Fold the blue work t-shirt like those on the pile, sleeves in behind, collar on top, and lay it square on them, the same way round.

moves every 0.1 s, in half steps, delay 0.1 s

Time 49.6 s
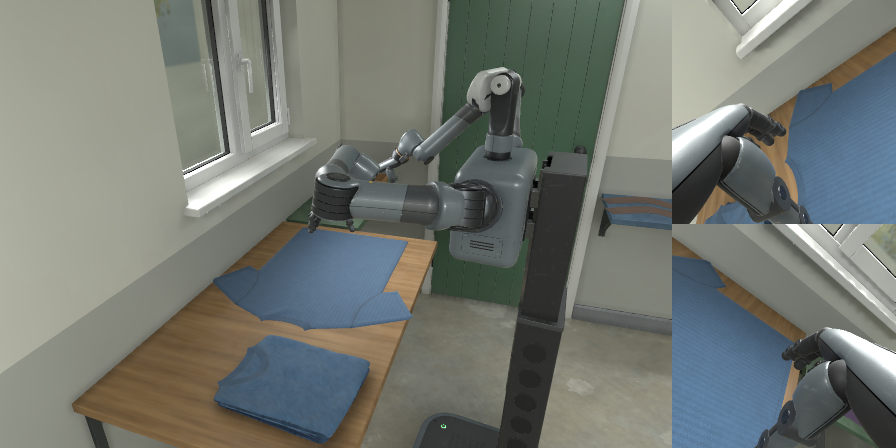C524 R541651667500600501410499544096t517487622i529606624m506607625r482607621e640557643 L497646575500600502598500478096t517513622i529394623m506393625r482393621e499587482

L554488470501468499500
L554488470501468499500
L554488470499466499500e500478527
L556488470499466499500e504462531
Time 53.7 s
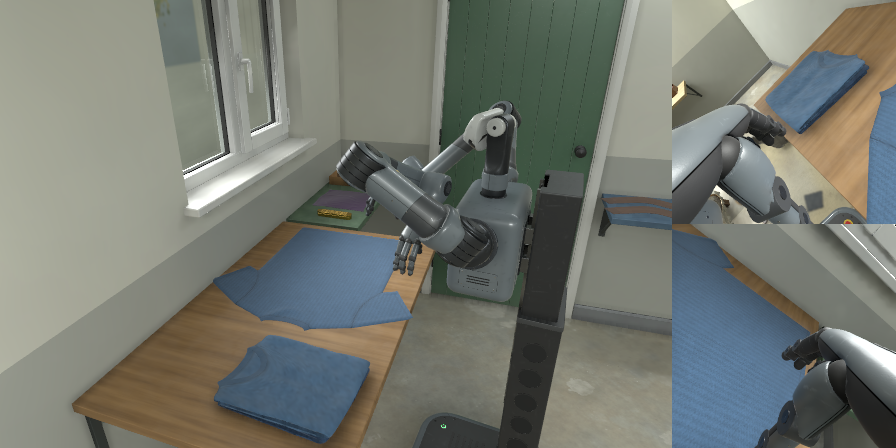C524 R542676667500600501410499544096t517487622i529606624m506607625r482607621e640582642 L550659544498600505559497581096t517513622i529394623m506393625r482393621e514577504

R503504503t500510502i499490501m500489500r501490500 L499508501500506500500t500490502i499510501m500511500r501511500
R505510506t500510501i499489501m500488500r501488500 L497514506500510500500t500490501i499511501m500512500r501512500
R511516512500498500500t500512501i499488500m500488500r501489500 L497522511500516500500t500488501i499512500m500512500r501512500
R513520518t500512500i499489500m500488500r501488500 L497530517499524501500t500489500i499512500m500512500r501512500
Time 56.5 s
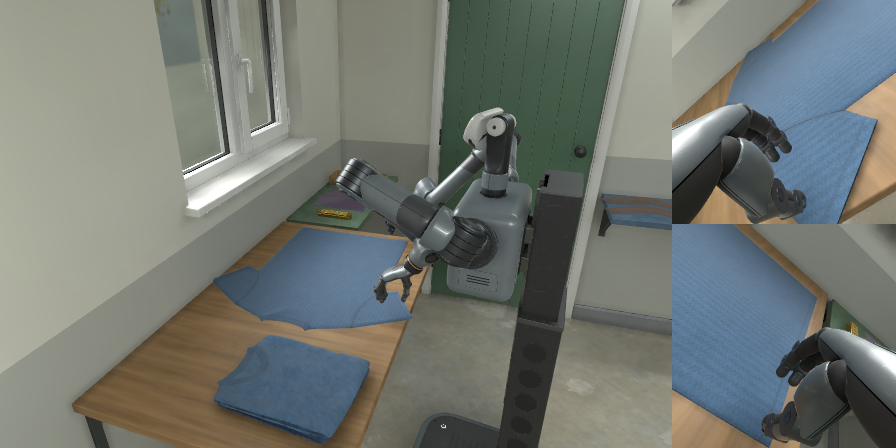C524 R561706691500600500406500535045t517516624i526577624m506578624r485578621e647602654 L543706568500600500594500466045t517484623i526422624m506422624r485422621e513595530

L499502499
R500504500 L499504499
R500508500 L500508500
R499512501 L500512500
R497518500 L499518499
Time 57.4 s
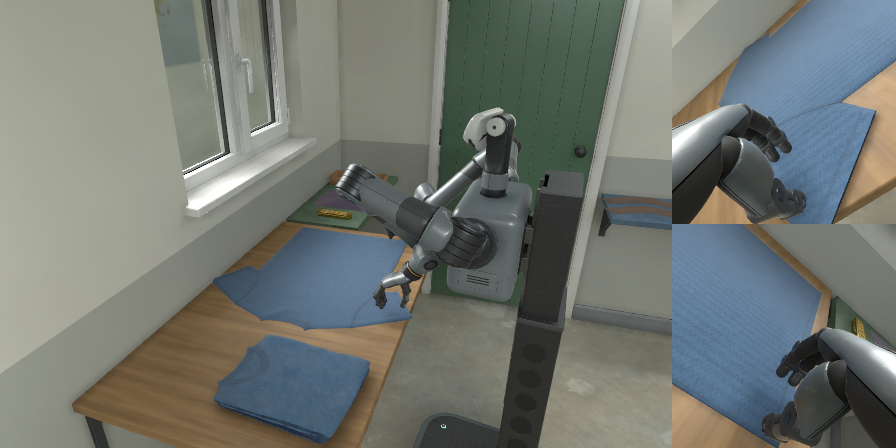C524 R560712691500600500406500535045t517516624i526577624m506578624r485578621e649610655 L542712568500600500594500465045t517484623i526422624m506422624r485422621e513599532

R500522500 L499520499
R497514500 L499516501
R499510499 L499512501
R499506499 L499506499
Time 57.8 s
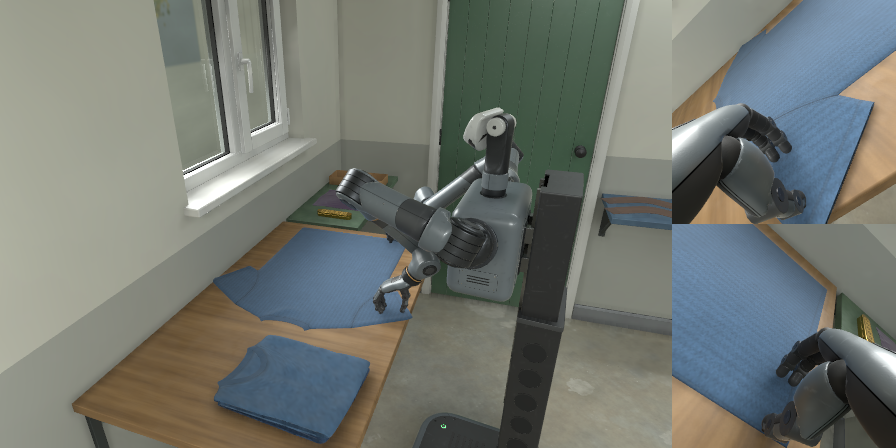C524 R561717691501600499406501534045t517516624i526577624m506578624r485578621e651617656 L542717568500600500594500465045t517484623i526422624m506422624r485422621e513603534

hold
hold
hold
R500502500 L500504500
R500506500 L500510500
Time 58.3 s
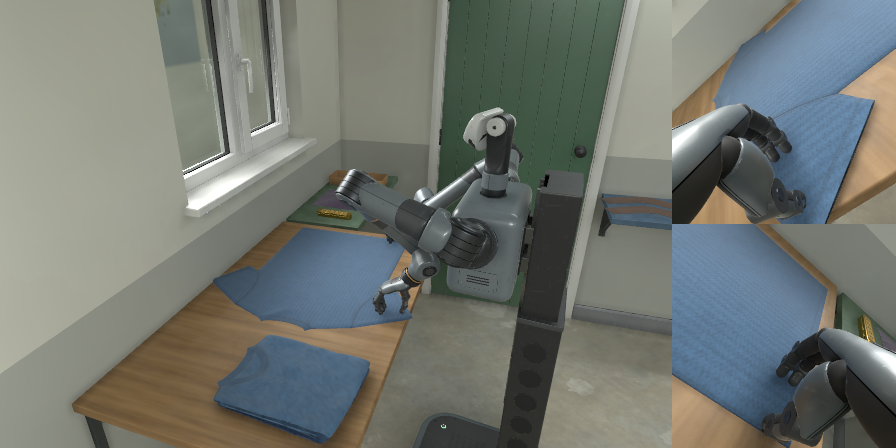C524 R560717691501600500406501534045t517516624i526577624m506578624r485578621e652619656 L542717568500600500594500465045t517484623i526422624m506422624r485422621e513603534

hold
R500502500
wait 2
Li500500501m500500501
R499504501t500505500i500496500m500496500r500495500 Lt500495500i500504500m500504500r500505500
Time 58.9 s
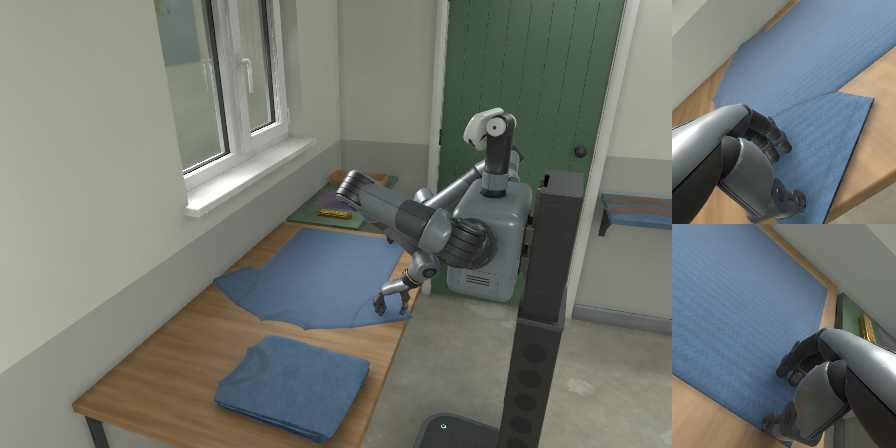C524 R560718691500600500406500534044t517516624i526577624m506577624r485578621e652620656 L542718568500600500594500465045t517484623i526422624m506422624r485422621e513604535

R496504501 L497504503
R496506501t500505500i500496500m500496500r500495500 L494504503i500505500m500505500r500505500
R497506503t500505500i500496500m500496500r500495500 L496504501t500496500i500504500m500505500r500505500
R497504503m500496501r500495500 L494504503i500504500r500505500
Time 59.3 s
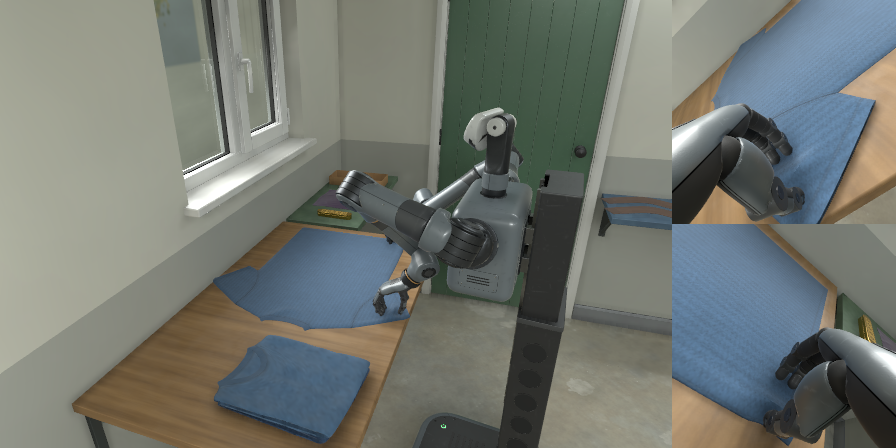C524 R559718692500600500406500534036t517521624i526573624m506573624r485573621e652621657 L541718568500600501594500465038t517480623i526426625m506426624r485427621e513604535

R496504501t500504500i500496501m500496501r500495500 L494504503t500497500i500505500m500505500r500505500
R496504501t500505500m500496501r500494500 L493504501t500496500m500504500r500505500
R496506501t500505500i500496500m500495500r500494500 L493504501i500504500m500504500r500505500
R497506503t500505500i499494500m500495500r501494500 L494504503t500496500i500505500m500505500r500505500
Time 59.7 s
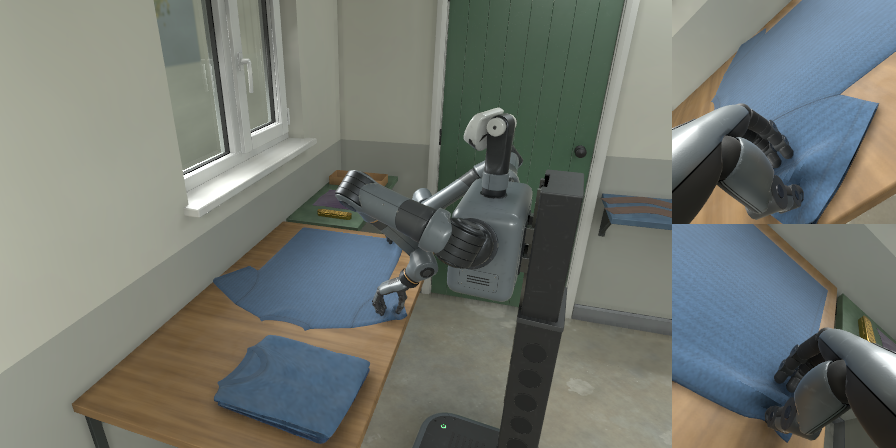C524 R558718692500600500406500534026t517526624i525568625m506568625r486566621e652622657 L540718568500600501594500465030t517477623i526431625m506431624r486433621e513604534

R497506503t500505500m500495500r501494500 L494504503t500496500r500505500
R497506503t500505500i500495500m500495500r501494500 L493504501t500495500i500504500m500504500r500505500
R497506503t500505500i499494500m500495500r501494500 L493504501t500495500i500505500m500505500r500505500
R497506503t500505500i499494500m500495500r501494500 Lt500495500r500505500
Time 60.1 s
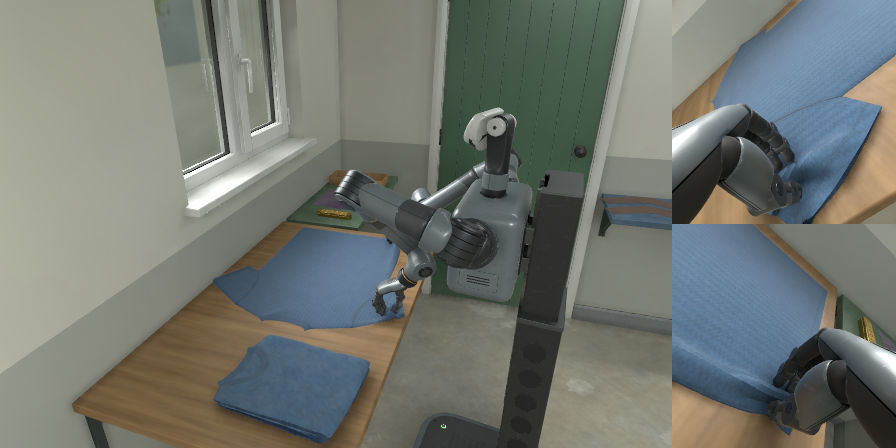C524 R557718692500600500406500534015t517531624i525563625m506562625r486559621e651623657 L539718569500600501594500465021t516474624i525436624m506436624r486439621e512603534

R497506503t500505500i499494500m500495500r501494500 L494504503t500495500i500504500m500505500r500505500
R497506503t500506500i499494500m500495500r501494499 L493504501t500495500i500505500m500505500r500506500
R497506503t500507500i499494500m500495500r501494499 L493504501t501495500i500505500m500505500r501506500
R497506503t500508499i499493499m500494499r500495500 Lt500494500i500505500m500505500r501506500
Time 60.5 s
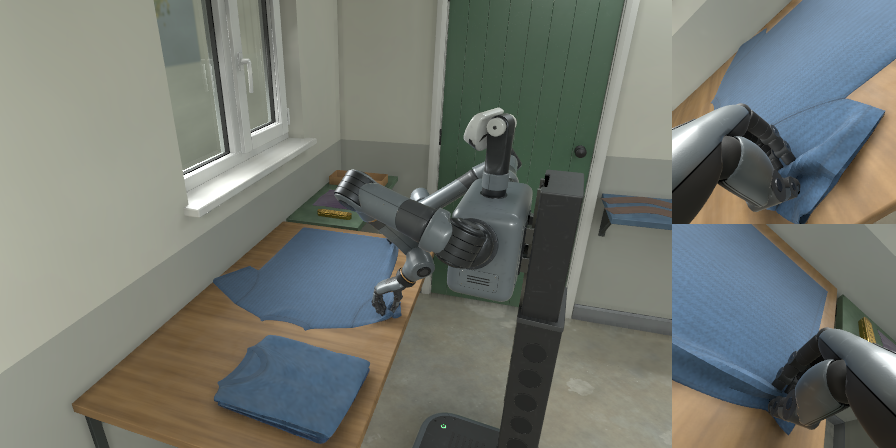C524 R556718693500600500406500534006t517535625i524556625m506557625r487552621e651625657 L537718569500600501594500465011t516469624i525441625m506442625r487446621e512603533

Rt500509499i499492499m500494500 Lt500494500i500505500m500505500r501506500
Rm500494499 Lt500494500i500505500m500505500
Rt500506498i500497499m500498499 Lt500493500i499506500m500505500
Rt502519493i499489496m500494497 Lt501493500i499506500m500505500
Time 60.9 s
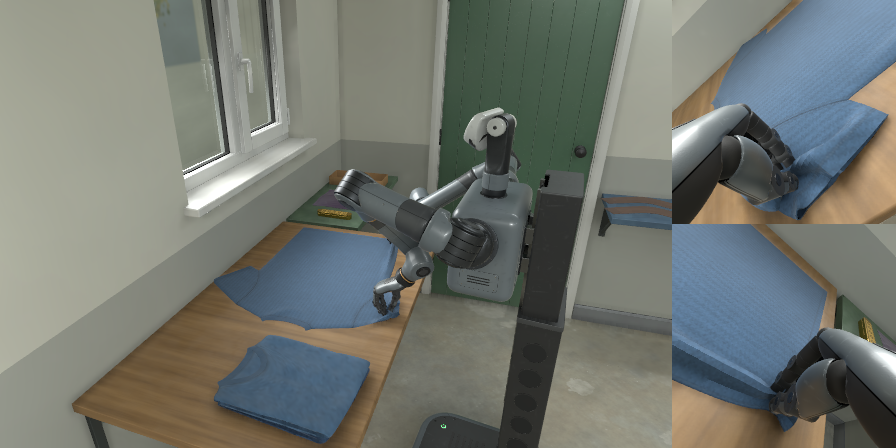C524 R555718693500600500406500534000t517537625i524553626m506554626r487548621e651625657 L537718569500600501594500465001t516464624i524446625m506447625r487452622e512603533

Rt504531487i499482493m500491495 Lt501492499i499506498m500505499
Rt505538482i498477490m500488494 Lt501489497i499507498
Lt503476491i499514495m500508496
Lt505466484i498520491m500511494
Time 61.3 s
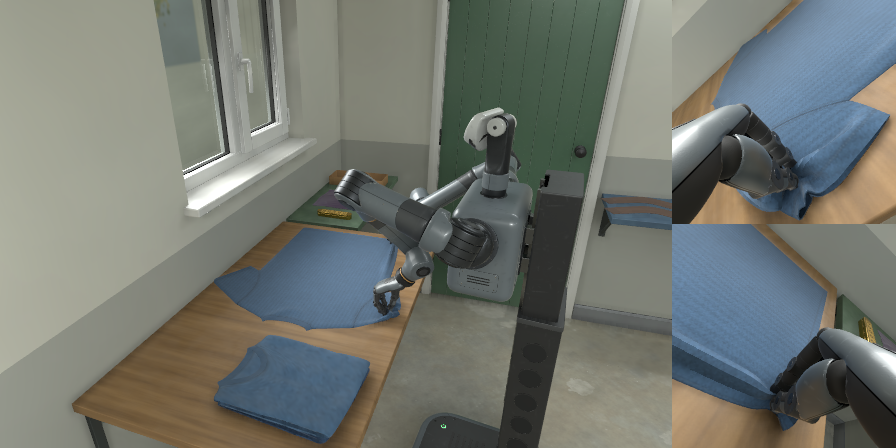C524 R555718693500600500406500534000t516538625i524552625m506554625r487548621e651625657 L537718569500600500594500465000t516463625i524448625m506449626r487453621e512603533

Lt505463482i498522490m500512494
hold
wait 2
R501504501 L500498500
R501502501 L499490501499500499500
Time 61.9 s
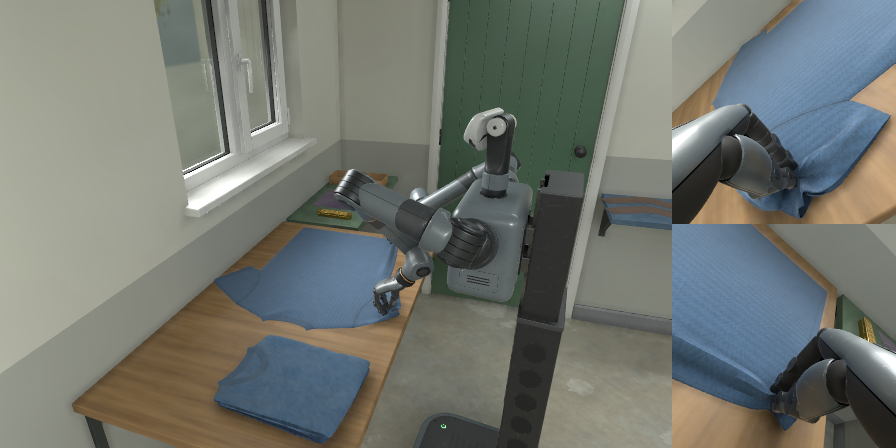C524 R555718693500600500406500534000t516538625i524552625m506554625r487548621e651625657 L537718569500600500594500465000t516462625i524450625m506449625r487453621e512603533

R500496500499500496500 L496480501497500497500
R500492500497500494500 L493468501497500494500
R496488501497500494500 L486458505498500491500
R494486503499500493500 L480454508498500491500
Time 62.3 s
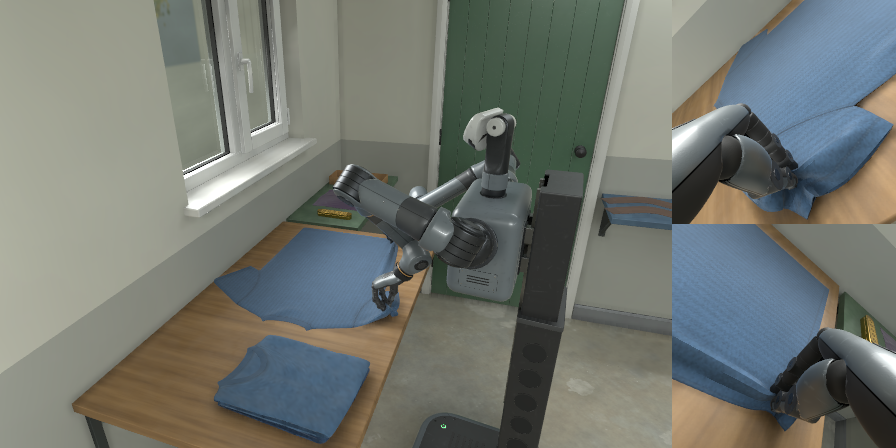C524 R555717693503600498406503534000t516538625i524552625m506554625r487548621e650624658 L536712570503600499594497465000t516462625i524450625m506449626r487453621e511598529

R491486502499500493500 L476454509496500493500
R491486502498500491500 L470456512496500493500
R490486504496500493500 L466460513498500491500
R488486505497500494500 L461464514498500491500
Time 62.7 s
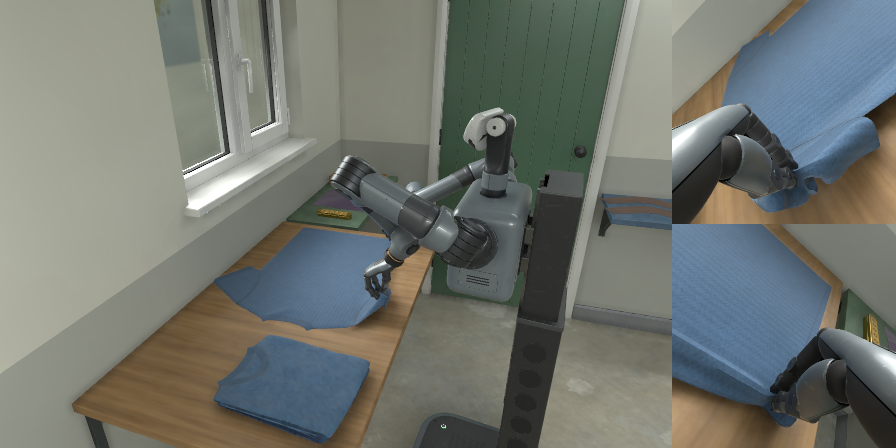C524 R554714694509600497407510534000t516538625i524552625m506554625r487548621e648624658 L530702572509600496593490465000t516462625i524450625m506449626r487453621e510590519

R486486505499500493500 L458468514498500491500
R486488505498500491500 L457470515497500494500
R484490506498500491500 L455474517497500494500
R483488508497500494500 L453478517497500494500
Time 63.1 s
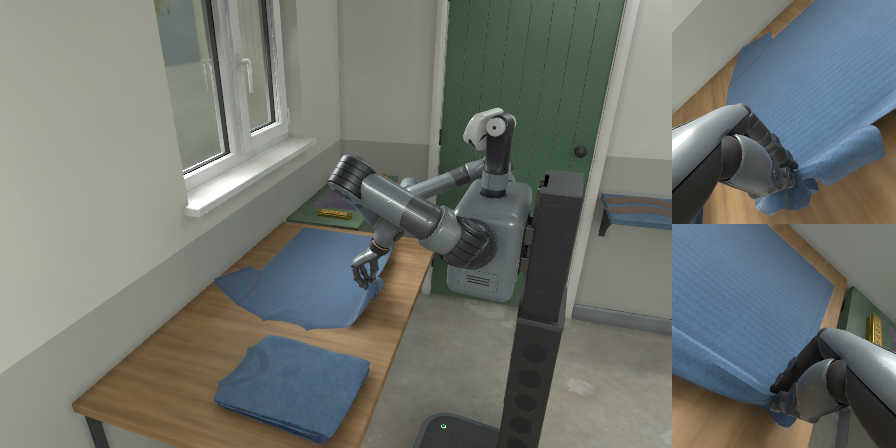C524 R551711695514599494407515534000t515539625i524552625m506554625r487548621e646627660 L521695575514599494592485465000t516462625i524450625m506449626r487453621e509586509

R481490506497500494500 L453480517499500493500
R481490506499500493500 L453482517499500493500
R481490506499500493500 L451486518497500494500
R480492508499500493500 L451490518497500494500
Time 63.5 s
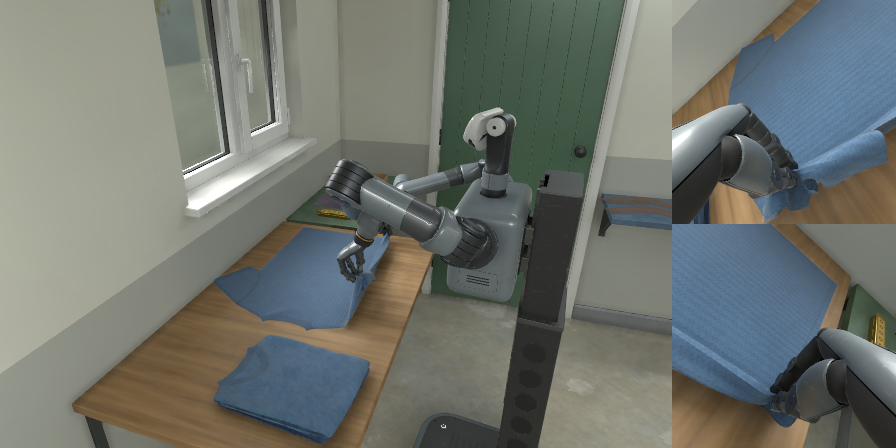C524 R547709696519598493408521534000t515539625i524552625m506554625r487548621e642632661 L511691579520598493592479466000t515462625i524450625m506449626r487453621e508587503

R483496508497500494500 L457492515497500494500e494510497
R486496505497500494500 L463494513499500496500e497508500
R491496502499500496500 L474496510500500497500
R494498503 L484498506
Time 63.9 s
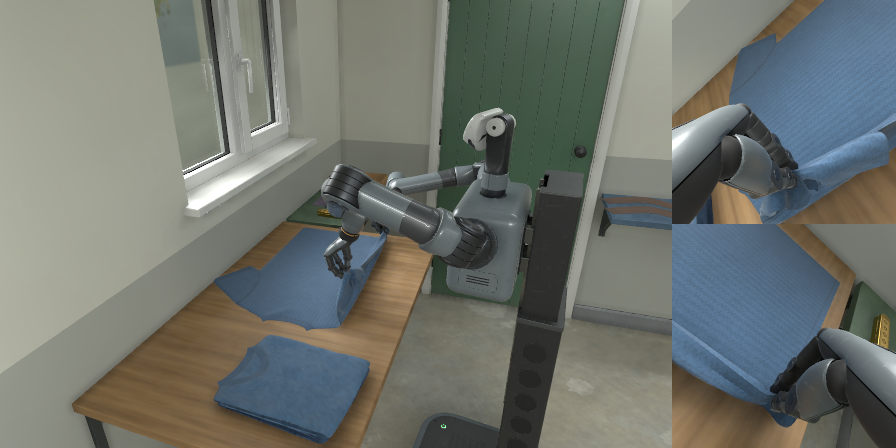C524 R544708697524597491409525533000t515539625i524552625m506554625r487548621e637636662 L503689582523597491591475466000t515462625i524450625m506449626r487453621e506590502

hold
R500500500 L499500499
hold
hold
L500500500
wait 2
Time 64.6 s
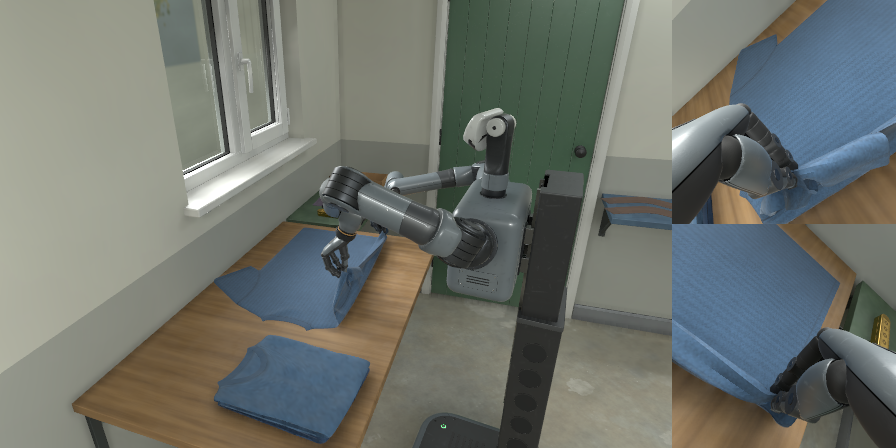C524 R543707698524597491409526533000t515539625i524552625m506554625r487548621e636637662 L501689583524597491591475466000t515462625i524450625m506449626r487453621e506590502

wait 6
R497498500499500499500 L494500503499500499500
R494498503499500496500 L487500504497500497500
R490498504499500496500 L477500508499500496500
R486498505497500494500 L470500512499500496500
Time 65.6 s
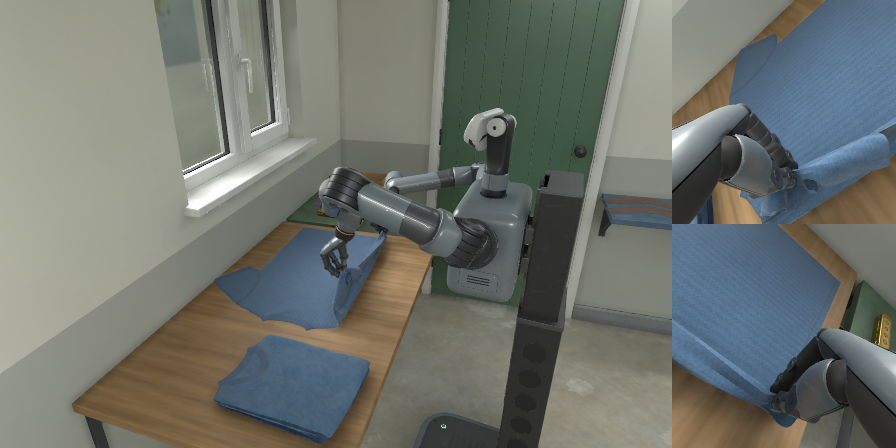C524 R543707698526596490410527533000t515539625i524552625m506554625r487548621e635637662 L499689583525596490590474466000t515462625i524450625m506449626r487453621e505591502

R484500506498500491500 L460502515497500494500
R481500506498500491500 L455504517498500491500
R480500508498500491500 L451506518498500491500
R480502508496500490500 L450510516498500491500
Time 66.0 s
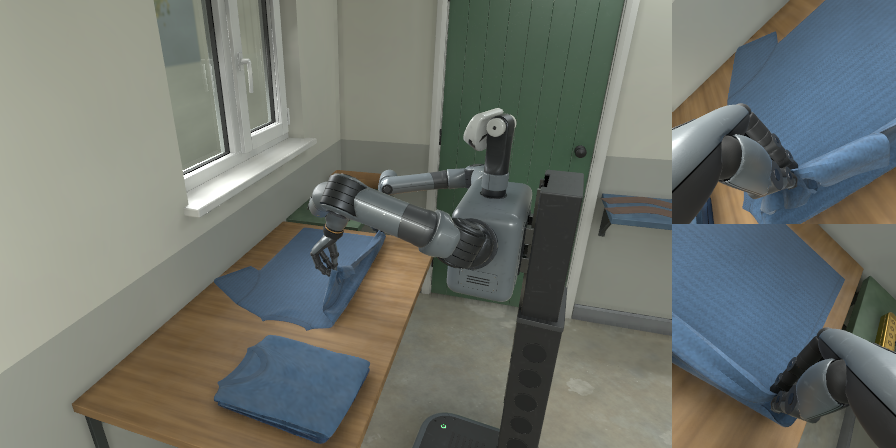C524 R540707699531594488411533533000t515539625i524552625m506554625r487548621e629641663 L491689586529595489589469467000t515462625i524450625m506449626r487453621e503596503

R481502506496500490500 L453514517498500491500
R483504505499500490500 L454516515498500491500
R484504506499500490500 L455518517498500491500
R486506505496500490500 L455522517498500491500
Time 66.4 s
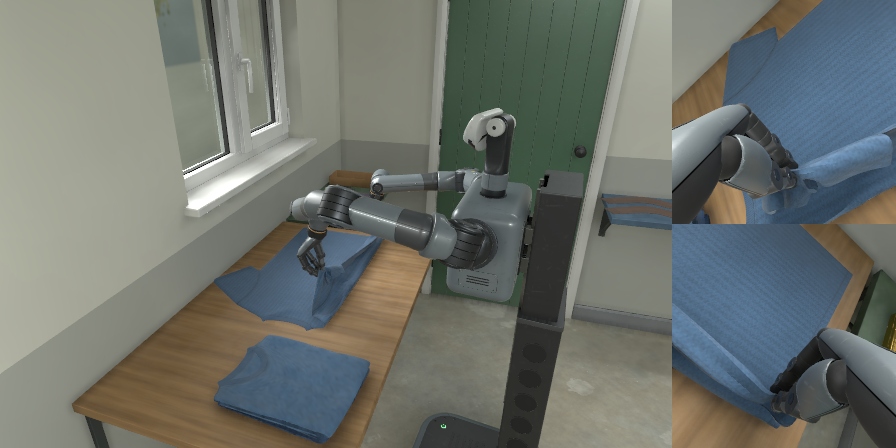C524 R536708701538592486414540532000t515539624i524552625m506554625r487548621e620644663 L481692590536592486586461467000t515462625i524450625m506449626r487453621e501604507

R486508505496500490500 L457526515496500493500
R487508504498498491500 L460530515496498493500
R490508504498500491500 L464534514498498491500
R491510502498500491500 L467538511496500490500
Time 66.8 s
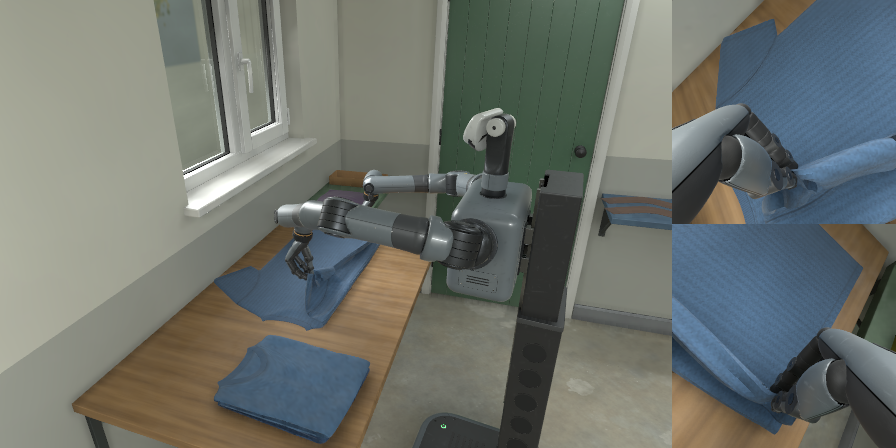C524 R533709702544588483417547530000t515539624i524552625m506554625r487548621e611646662 L472697594542589484584455469000t515462625i524450625m506449626r487453621e501614514

R491512502496500490500 L473542509496500490500
R491510502496500490500 L477544508496500490500
R496510501498500491500 L483540505498500491500
R500508500499500493500 L491534502499500493500
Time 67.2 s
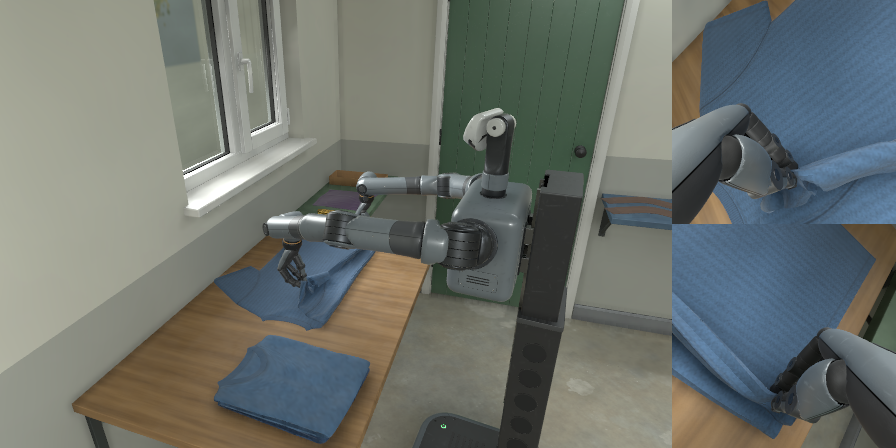C524 R531711702551584481421554529000t515539624i524552625m506554625r487548621e603647660 L466706596550585481579447471000t515461625i524450625m506449626r487453621e503627523

R500504500499500496500 L496524501499500496500
R500504500 L499516501
L500508500500500500500
hold
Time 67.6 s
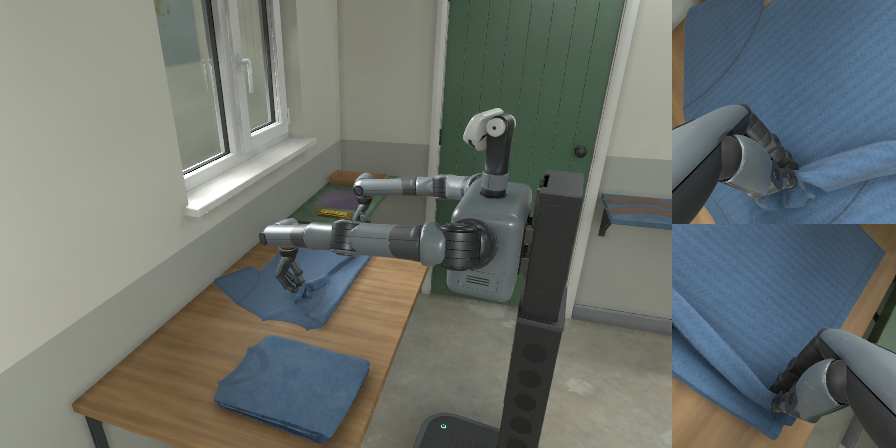C524 R531713702553582480423557528000t515539624i524552625m506554625r487548621e599647659 L465712596553582480577443471000t515461625i524450625m506449626r487453621e506634528

hold
hold
hold
hold
L500500500499500499500
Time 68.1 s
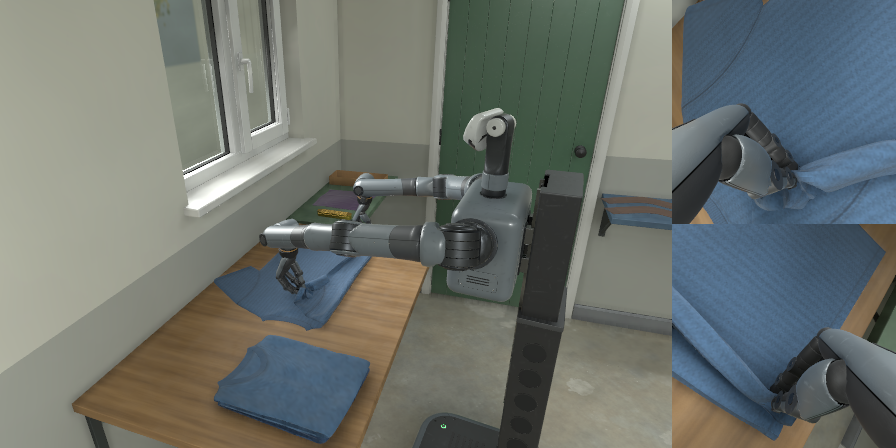C524 R531713702553582480423557528000t515539624i524552625m506554625r487548621e599647659 L465713596553582480577443471000t515461625i524450625m506449626r487453621e506635528

hold
hold
hold
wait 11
R499500499t506532485i499483492m500491495r500503500 L499500501501500501500t505469485i499517492m500509494r500497500
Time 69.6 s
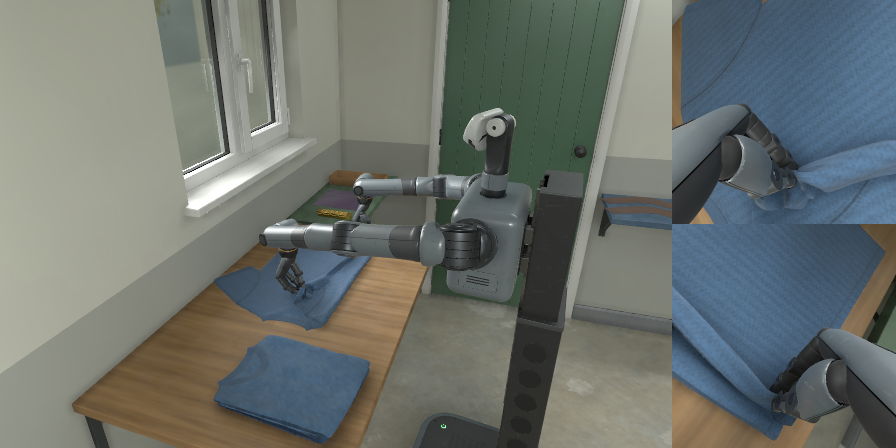C524 R531713702553582480423557528000t515539624i524552625m506554625r487548621e599647659 L465713596554582480577443471000t515461624i524450625m506449626r487453621e507635528

R497500500501500501500t503511495i500501500m500504499r499511501 L497500500501500504500t503489495i500500499m500494499r499489501
R497498500503500506500t502486499i502518500m500514499r498521501 L497498500501500507500t502514499i502479501m500479499r498472502
R497498500504500510500t502477500i502523500m500519500r498523500 L496498501504500510500t502524500i502474500m500476500r497471501
R497500503504500513500t501471500i502522499m500516500 L494498500505500512500t502528500i502474498m500479499r498482499
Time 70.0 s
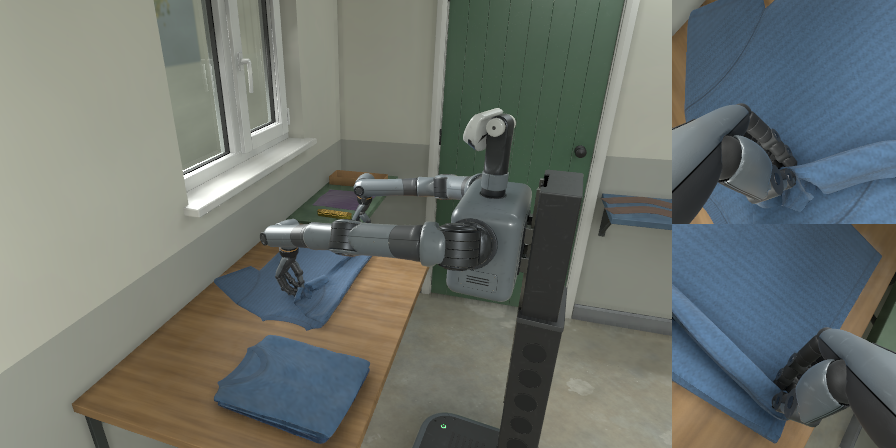C524 R530713702551584481421554529008t517537623i525561626m506562624r486562622e600648659 L464713597550584481579446471009t516464623i525440626m506437625r486435623e506634527

R494498503505500514500t500484500i501513499m500512500r499509499 L494498503505500514500t500516500i501487499m500490500r499493498
R494498503505500514500i500504499r499507499 L494498503505500514500t500505500i500496500
R493498501505500514500 L493500501505500514500
R494500503505500514500t500501500r500503500 L493498501505500514500
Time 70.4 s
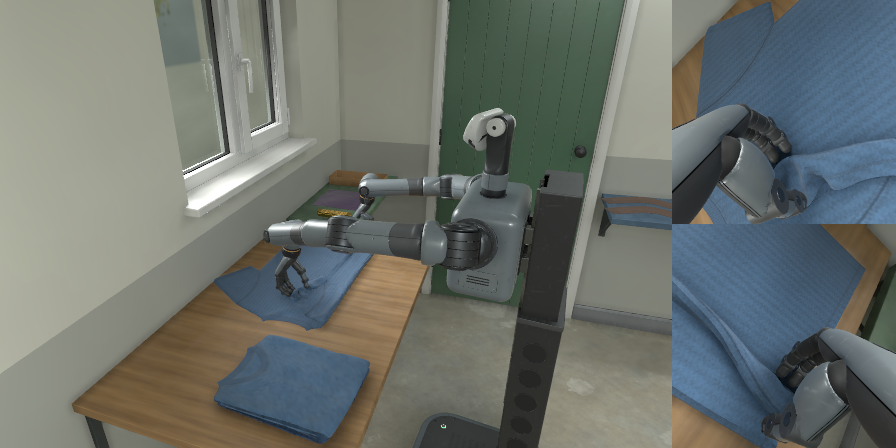C524 R529713703542589484416545531046t517515623i526578625m506577625r485576621e606648660 L462713597541590484584456469047t517485624i526421625m506422625r485423621e504630523

R494500503505500514500 L494498503507500513500i500501500
R493498501505500514500 L494500503505500514500
R494498503505500514500 L493498501505500514500e497474494
R496500501504500513500 L494496503505500512500
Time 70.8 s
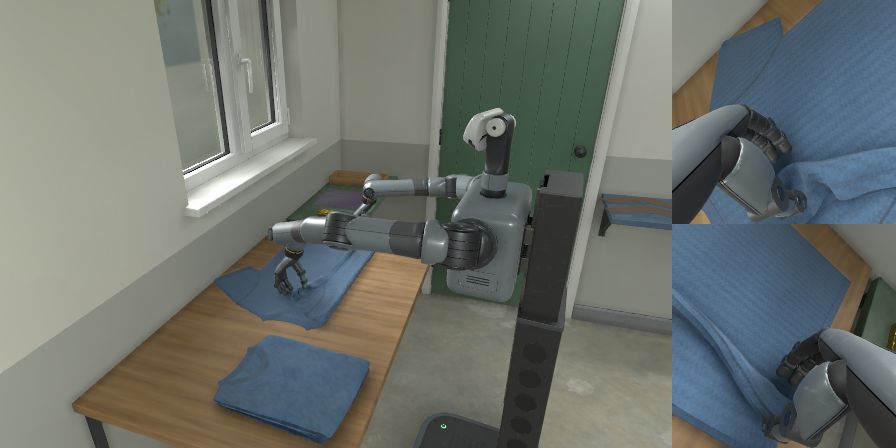C524 R527713704532594488412534532045t517516623i526577625m506578625r485578621e611648661 L460713598531594488588467467046t517485624i526422625m506422625r485422621e502626521

R497500500504500510500 L497500503504500510500
R497500500502500509500 L499502501502500509500
L497498500503500506500
R499500501501500501500
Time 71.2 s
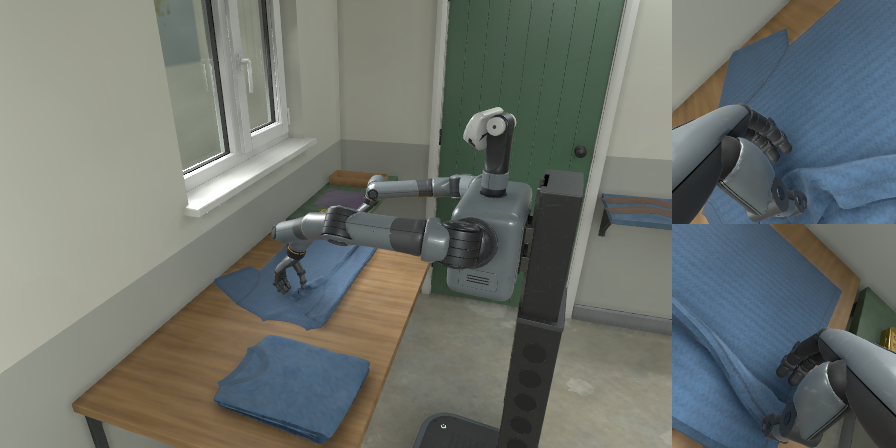C524 R526713704525596490409527533045t517516623i526577625m506578625r485578621e615648661 L459712599524597491591474466046t517485624i526422625m506422625r485422621e502622520

hold
hold
hold
R501500499 L500502500
R501500499500500503500 L500502500501500501500
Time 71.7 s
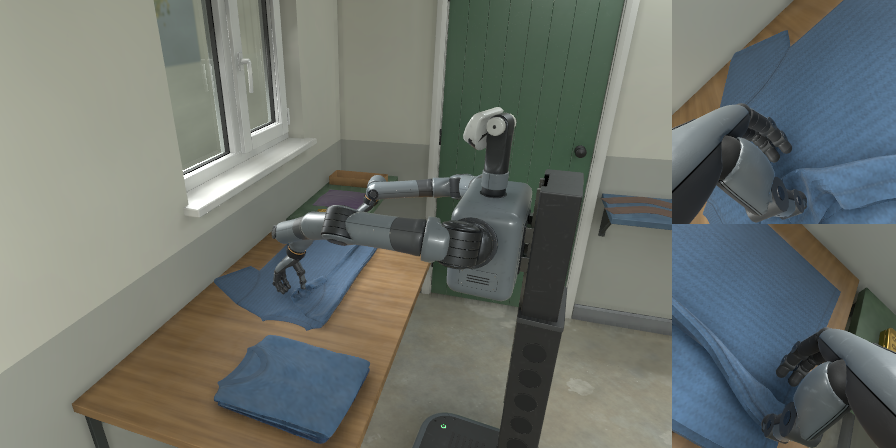C524 R526713704525597491409526533045t517516623i526577625m506578625r485578621e616649661 L459712598524597491591475466046t517485624i526422625m506422625r485422621e502621520

R501500499501500507500 L501502499503500506500
R501502499502500509500 L501500499502500509500
R501502501502500509500 L503500500502500509500
R503502500504500510500 L501502501504500510500
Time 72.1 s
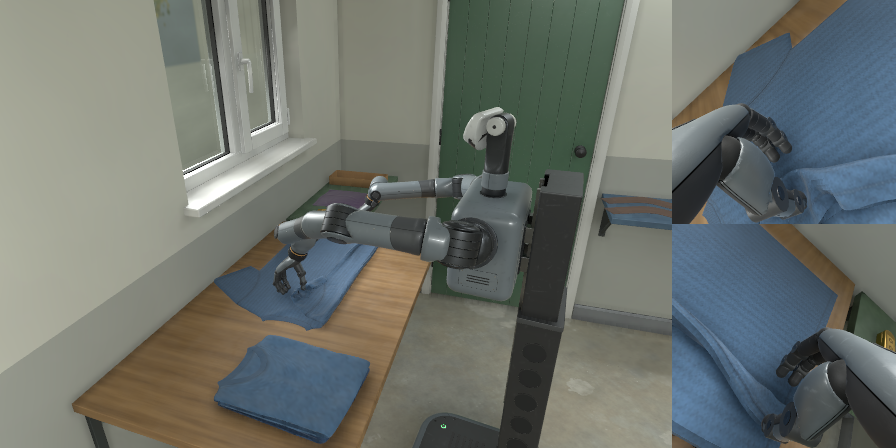C524 R526713704520598492408521534045t517516623i526577625m506578625r485578621e618649661 L459713598520598493592479466046t517485624i526422625m506422625r485422621e502620520

R500502500505500512500 L500504500505500512500
R500504500504500510500 L500502500505502512500
R500502500504500510500 L499500499504500510500
R500502500505500512500 L499502499504500510500
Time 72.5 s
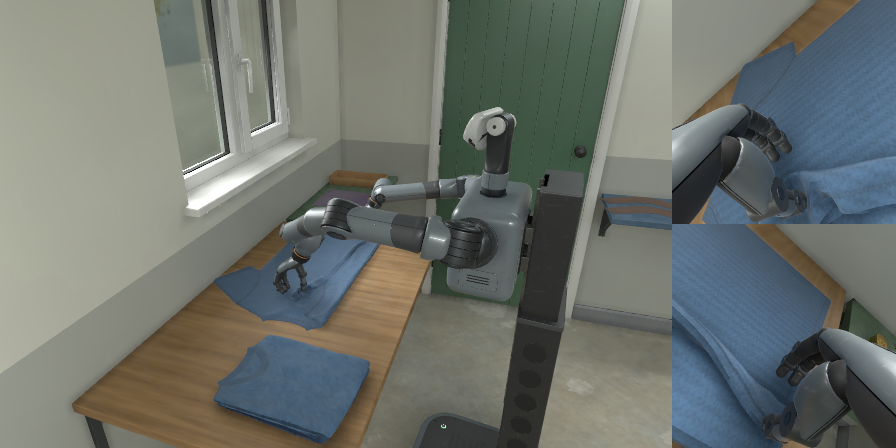C524 R526714704512599495407513534045t517516623i526577625m506578625r485578621e622649661 L459713599511599496593488465046t517485624i526422625m506422625r485422621e502617520

R499502499504500513500 L499502501504500513500
R499500499502500511500 L499502501504500513500
R497500500504500510500 L499500501504500510500
R499500501504500510500e514496501 L496500501504500510500
